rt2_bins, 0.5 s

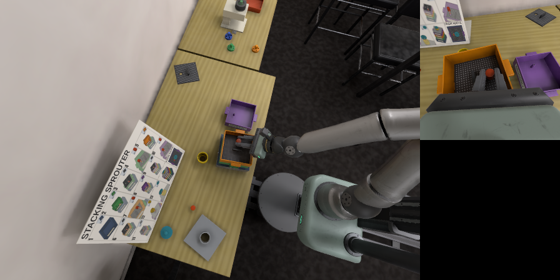R 512 -113 125, 77 -5 -64, -6 -100 1, 20. Base. Camera 596 154 906, 5 -29 -96, -96 -29 4

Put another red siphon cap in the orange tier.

0 128 128 126 128 128 128 174 128 128 128
